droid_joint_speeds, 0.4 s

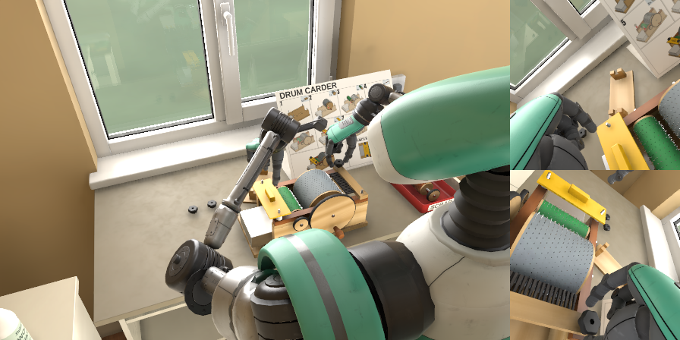R joints 75 34 -66 60 99 -72 -57, 604 -160 988, 1 -2 -100, 25 97 -1, 17, tips 7 25 125, 23 69 126, 7 45 70, -9 41 63, -22 40 56. L joints 56 22 -45 102 26 -99 46, 542 73 1053, -1 3 -100, -100 -1 1, 35, tips 15 -12 124, 15 -81 125, 7 -43 74, -10 -41 66, -21 -39 60. Torso joints 320. Base. Camera -215 331 1655, 77 -22 -59, -31 -95 -5

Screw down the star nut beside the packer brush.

[0.00, 0.00, 0.00, 0.00, 0.00, 0.00, 0.00, 0.99, 0.010, 0.033, 0.000, -0.004, -0.032, -0.005, 0.000, 0.000, 0.000, 0.000, 0.000, 0.000, 0.000, 0.000, 0.000, 0.00, 0.00, 0.00, 0.00, 0.00, 0.00, 0.00, 0.63, 0.000, 0.000, 0.000, 0.000, 0.000, 0.000, 0.000, 0.000, 0.000, 0.000, 0.000, 0.000, 0.000, 0.000, 0.000, 0.000, 0.000, 0.000, 0.000]
